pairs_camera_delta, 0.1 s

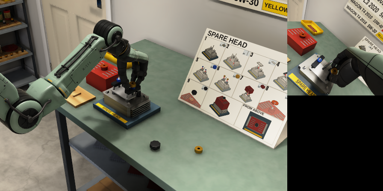R -44 -47 1295, 0 85 53, 62 -42 67, 26, tips 20 36 148, 31 80 149, 8 82 149, -14 52 68. Base. Camera 785, 0 -85 -53

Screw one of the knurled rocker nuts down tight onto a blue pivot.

position x=+2 y=+0 z=+0 rotation rx=-0.1 ry=-14.4 rz=-9.0 grip=+2 thumb thumb_x=-1 thumb_y=-3 thumb_z=+1 index index_x=+0 index_y=+0 index_z=+0 middle middle_x=+0 middle_y=-1 middle_z=+1 ring ring_x=+0 ring_y=-3 ring_z=+8 | base forward=+0 left=+0 turn_left=+0.0
